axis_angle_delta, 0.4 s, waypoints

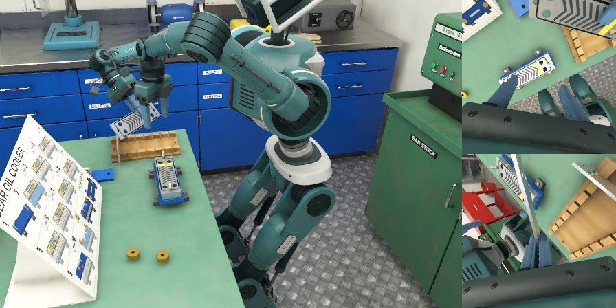R 424 -159 149, -50 48 -72, 53 -50 -69, 3. L 384 -5 199, 0 0 -100, -69 -73 0, 72. Base. Camera 457 1102 750, -22 -82 -52, -97 25 2

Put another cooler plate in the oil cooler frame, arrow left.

right position: -2.6 3.5 0.5; rotation: 0.58 0.42 -0.70 27.9; gripper: 0.0
left position: 0.6 -2.5 1.9; rotation: 0.00 0.00 1.00 19.8
base: 0.0 0.0 0.0
